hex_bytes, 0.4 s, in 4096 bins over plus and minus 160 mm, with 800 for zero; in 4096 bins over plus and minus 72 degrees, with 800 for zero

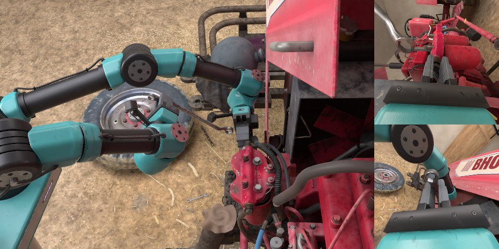R -139 878 890, 9 2 100, 64 -76 -4, 12. L 80 1076 900, -6 0 -100, 12 99 -1, 16. Camera 1972, -6 74 67, 100 9 0

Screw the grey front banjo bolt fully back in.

7FC8037F47FF7FF800FF77D87B080C7F9800482ABB
